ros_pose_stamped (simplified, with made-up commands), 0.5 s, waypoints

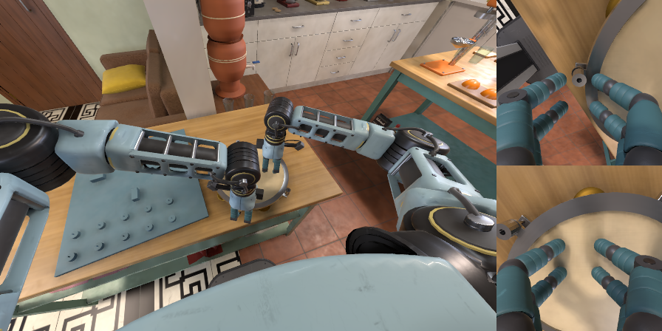R 433 -204 58, 1 0 -100, -92 40 -1, 30, tips 19 -23 131, 19 24 131, -19 23 131, -19 -23 131. L 301 -68 68, -1 0 -100, 88 -47 -1, 26, tips 18 21 131, 19 -21 131, -19 -21 131, -19 21 131. Base. Head -18 54. Camera 121 -23 548, 55 -17 -81, -30 -95 0
right_pose: {position: {x: 0.4328, y: -0.2038, z: 0.0582}, orientation: {x: -0.548, y: 0.836, z: -0.002, w: 0.002}}
right_gripper: {position: 0.0302}
right_thumb: {thumb_x: 0.0186, thumb_y: -0.0225, thumb_z: 0.1309}
right_index: {index_x: 0.0186, index_y: 0.0238, index_z: 0.1306}
right_middle: {middle_x: -0.0186, middle_y: 0.0225, middle_z: 0.1305}
right_ring: {ring_x: -0.0186, ring_y: -0.0230, ring_z: 0.1309}
left_pose: {position: {x: 0.3010, y: -0.0678, z: 0.0682}, orientation: {x: -0.858, y: -0.514, z: 0.002, w: 0.002}}
left_gripper: {position: 0.0261}
left_thumb: {thumb_x: 0.0182, thumb_y: 0.0208, thumb_z: 0.1308}
left_index: {index_x: 0.0186, index_y: -0.0215, index_z: 0.1314}
left_middle: {middle_x: -0.0186, middle_y: -0.0210, middle_z: 0.1309}
left_ring: {ring_x: -0.0186, ring_y: 0.0208, ring_z: 0.1311}
base: {forward: 0.0000, left: 0.0000, turn_left: 0.000}
head: {pan: -0.307, tilt: 0.951}

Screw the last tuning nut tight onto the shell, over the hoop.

right_pose: {position: {x: 0.4324, y: -0.2042, z: 0.0538}, orientation: {x: -0.548, y: 0.836, z: 0.001, w: 0.000}}
right_gripper: {position: 0.0341}
right_thumb: {thumb_x: 0.0186, thumb_y: -0.0255, thumb_z: 0.1319}
right_index: {index_x: 0.0186, index_y: 0.0248, index_z: 0.1316}
right_middle: {middle_x: -0.0186, middle_y: 0.0229, middle_z: 0.1306}
right_ring: {ring_x: -0.0186, ring_y: -0.0233, ring_z: 0.1316}
left_pose: {position: {x: 0.3220, y: -0.0655, z: 0.0685}, orientation: {x: -0.406, y: -0.914, z: 0.001, w: 0.000}}
left_thumb: {thumb_x: 0.0182, thumb_y: 0.0214, thumb_z: 0.1308}
left_index: {index_x: 0.0186, index_y: -0.0216, index_z: 0.1313}
left_middle: {middle_x: -0.0186, middle_y: -0.0203, middle_z: 0.1307}
left_ring: {ring_x: -0.0186, ring_y: 0.0211, ring_z: 0.1312}
